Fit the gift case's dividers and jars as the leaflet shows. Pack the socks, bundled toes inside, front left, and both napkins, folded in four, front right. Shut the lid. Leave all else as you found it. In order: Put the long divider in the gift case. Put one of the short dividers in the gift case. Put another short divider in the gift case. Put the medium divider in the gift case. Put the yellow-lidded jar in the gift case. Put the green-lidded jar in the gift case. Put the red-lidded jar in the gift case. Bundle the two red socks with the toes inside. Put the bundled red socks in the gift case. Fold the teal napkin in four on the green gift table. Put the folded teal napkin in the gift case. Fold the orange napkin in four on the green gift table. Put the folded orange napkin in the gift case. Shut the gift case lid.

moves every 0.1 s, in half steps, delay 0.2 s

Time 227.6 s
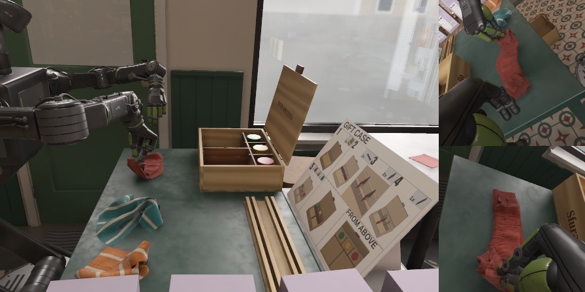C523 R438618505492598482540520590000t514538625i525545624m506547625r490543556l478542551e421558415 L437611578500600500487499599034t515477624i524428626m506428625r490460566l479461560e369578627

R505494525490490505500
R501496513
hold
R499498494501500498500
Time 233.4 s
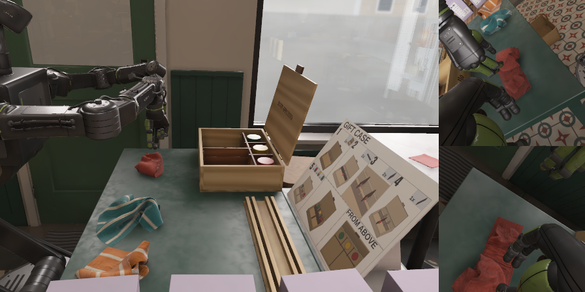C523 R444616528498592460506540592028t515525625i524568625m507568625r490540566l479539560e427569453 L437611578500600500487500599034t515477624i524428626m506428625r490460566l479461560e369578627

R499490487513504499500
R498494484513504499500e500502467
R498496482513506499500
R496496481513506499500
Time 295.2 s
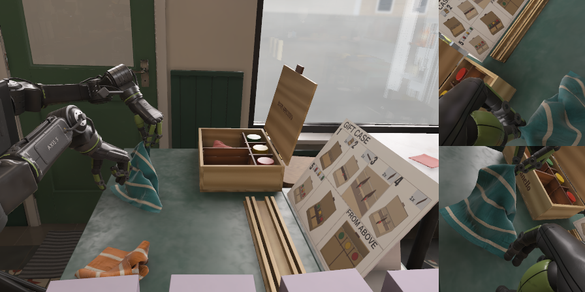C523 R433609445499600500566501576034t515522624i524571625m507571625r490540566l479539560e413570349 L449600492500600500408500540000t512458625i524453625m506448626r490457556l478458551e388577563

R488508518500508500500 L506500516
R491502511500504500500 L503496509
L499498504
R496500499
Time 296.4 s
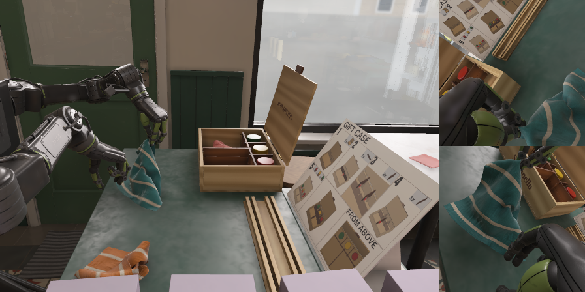C523 R430612450499600500571501570034t515522624i524571625m507571625r490540566l479539560e417569356 L452601498500600500410500543000t512458625i524453625m506448626r490457556l478458551e385577565

hold
hold
hold
R498498503500504500500t500502500m500499500
R497498508500506500500t501510499i500496500m499495499r500500498l500501498
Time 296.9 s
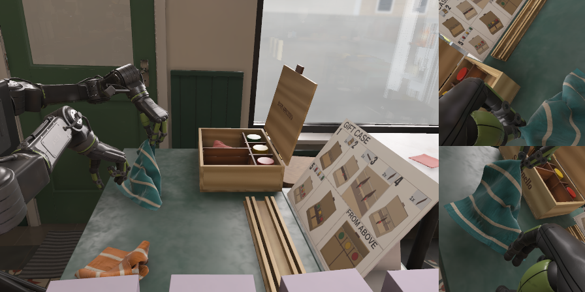C523 R430612450499600500571501570034t515522624i524571625m507571625r490540566l479539560e417569356 L452601497500600500410500544000t512458625i524453625m506448626r490457556l478458551e385578565

R494498517500508500500t500503500i500499500m500499500r499500500l500501500
R492500523501512498500t501512498i499494499m500494499r500500498l500500499
R489500528500516500500t499496501i500500501m500501501r500500501l500499501
R488500530500516500500
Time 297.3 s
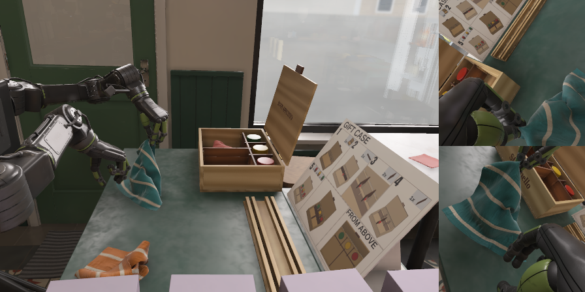C523 R430612453499600500575501566026t515528623i524569625m506568625r490540565l479540559e418569359 L452601497500600500410500544000t512458625i524453625m506448626r490457556l478458551e385578565

R489500531500516500500l500500501 L497496498
R489500531498516499500i500501500
R489498531498518499500
R489498531500518500500
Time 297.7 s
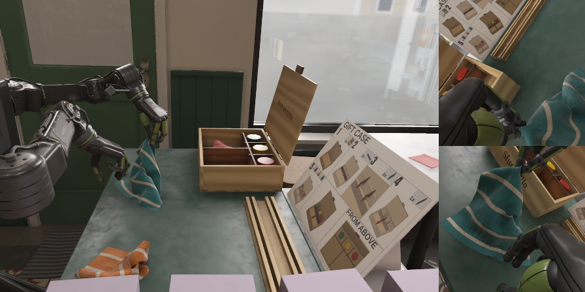C523 R428612460499600500582501557029t515525624i524569626m506569625r490540566l478539560e422569368 L452601497500600500410500544000t512458625i524453625m506448626r490457556l478458551e385577565

R489500531500516500500
R489500531500516500500
R488498530501516498500
R488498530501516498500
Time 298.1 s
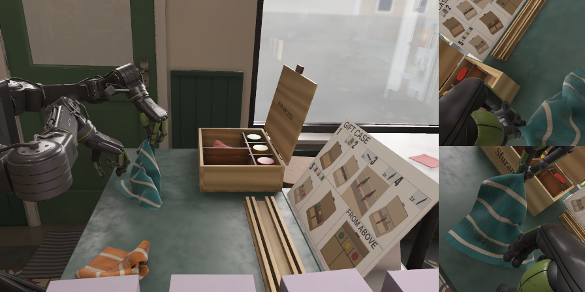C523 R425613468499600499589501545030t514524624i523569626m506569625r490540566l478539560e425568380 L452601497500600500410500544000t512458625i524453625m506448626r490457556l478458551e386577565

R489500531500518500500
R490500530500518500500e501492550
R491500528500516500500
R493500526500516500500
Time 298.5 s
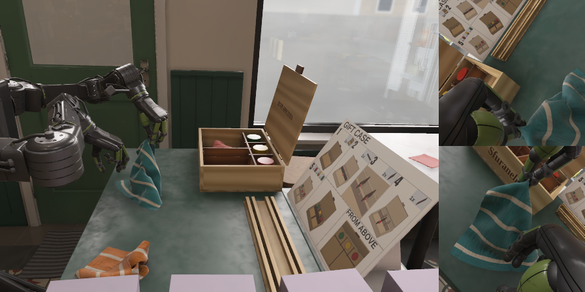C523 R423613475499600500594501533030t514524624i523569626m506569625r490540566l478539560e426568392 L452601497500600500410500544000t512458625i524453625m506448626r490457556l478458551e386577565

R495504523500516500500
R497504519501516498500
R500506514501516498500e494498534
R503506514500516500500e494486532
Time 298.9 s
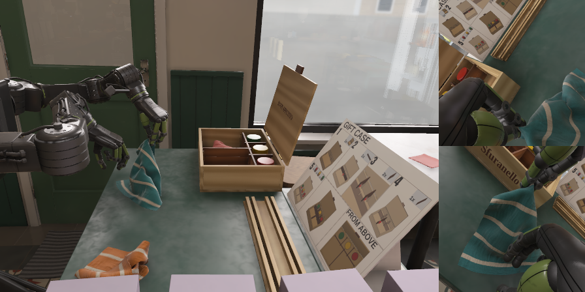C523 R422614481499600500598501521030t514524624i523569626m506569625r490540566l478539560e425567402 L452601498500600500410500544000t512458625i524453625m506448626r490457556l478458551e386577565

R504506512500516500500e494486527
R503506514500518500500e494490527
R503504514500518500500e493492529
R503506514500516500500e493504529
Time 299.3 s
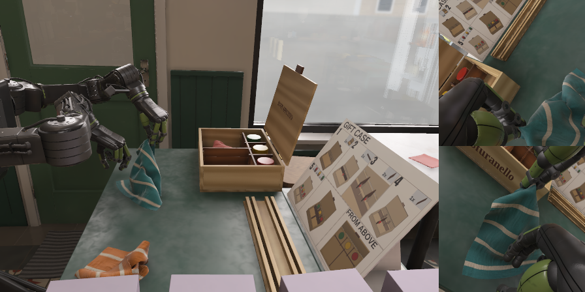C523 R423616484500600500600500508030t514524624i523569626m506569625r490540566l478539560e424566408 L452601497500600500410500544000t512458625i524453625m506448626r490457556l478458551e386577565

R501508513500516500500e493510529
R502506511501516498500e493504526 L499498497
R504506512501516498500e491506528
R502510511500516500500
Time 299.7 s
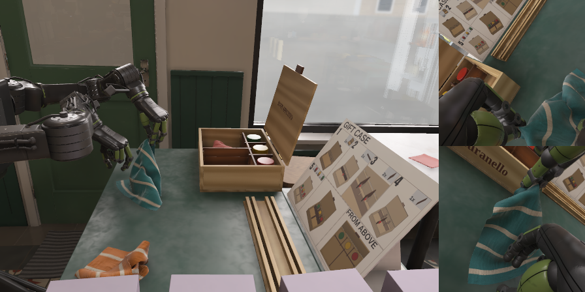C523 R424617487499600500600501497030t514524624i523569626m506569625r490540566l478539560e423566415 L452601497500600500410500544000t512458625i524453625m506448626r490457556l478458551e386577565

R503514509500514500500
R505522508500510500500
R507530504500506500500
R508536503
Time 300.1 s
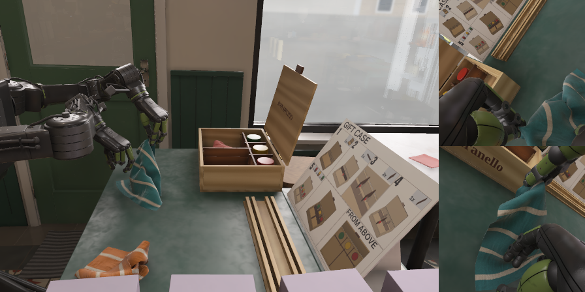C523 R425621491500600500599500484030t514524624i523569626m506569625r490540566l478539560e421568420 L452601497500600500410500543000t512458625i524453625m506448626r490457556l478458551e386577565

R507536500e498534503
R506534499e498528503
R504526498
R501516498
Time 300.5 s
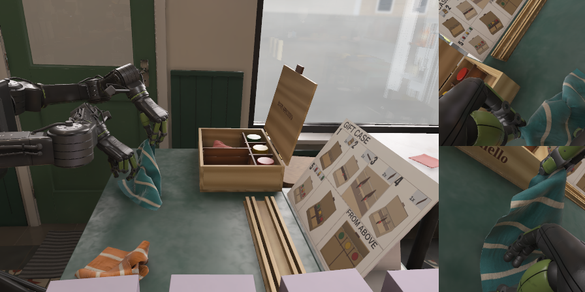C523 R427629491499600500598500482030t514524624i523569626m506569625r490540566l478539560e420573421 L452601497500600500410500544000t512458625i524453625m506448626r490457556l478458551e386577565

R499506497
R499500497
hold
hold
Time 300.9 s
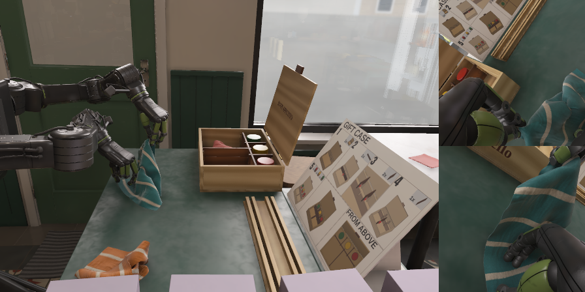C523 R428632491500600500598500482030t514524624i523569626m506569625r490540566l478539560e420576421 L452601497500600500410500544000t512458625i524453625m506448626r490457556l478458551e386577565

R498498499500502500500
hold
hold
hold
hold
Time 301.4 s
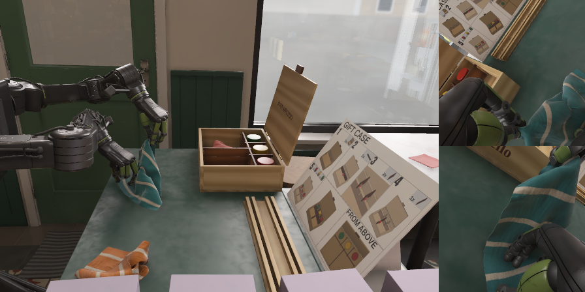C523 R428632491500600500598500481030t514524624i523569626m506569625r490540566l478539560e420576421 L452601497500600500410500544000t512458625i524453625m506448626r490457556l478458551e386577565

R498500496
R498502496
R498504499
R498506499
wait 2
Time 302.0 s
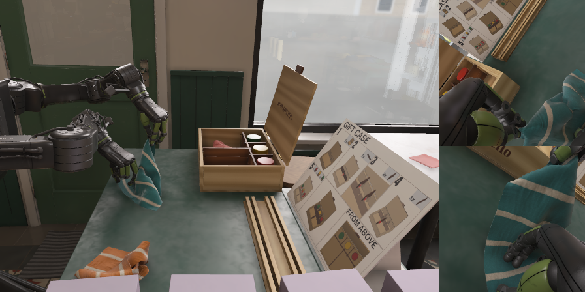C523 R428633491500600500598500481030t514524624i523569625m506569625r490540566l478539560e420576421 L452601497500600500410500544000t512458625i524453625m506448626r490457556l478458551e386577565

Ri501501500
Rm500501500
hold
Rt501500500
R498506499
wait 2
Rt501505500i500497500m500496500
Ri500496500
Rm500496500
Rt501506500i500496501m500496501
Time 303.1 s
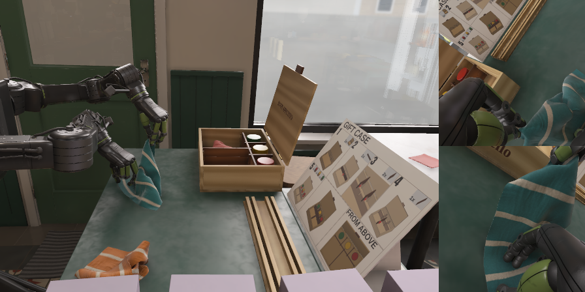C523 R428633491500600500598500481027t515525624i524568625m506567625r490540566l478539560e420576421 L452601497500600500410500544000t512458625i524453625m506448626r490457556l478458551e386577565

R498504496i500496501m500496501
Rt500506500i500495500m500495500
Rt500505500i500493500m500494500
Rt500505500i500494500m500494500
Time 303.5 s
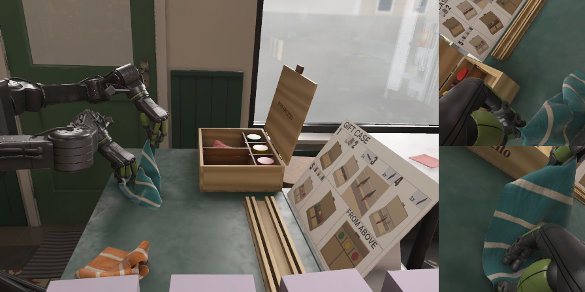C523 R428633491500600500598500481017t515531625i524563626m506562626r490540566l478539560e420576421 L452601497500600500410500543000t512458625i524453625m506448626r490457556l478458551e386577565

Rt500505500i500494500m500495500
Rt500505500i500493500m500494500
Rt500506500i500494500m500494500
Rt500506500i500493499m500494500
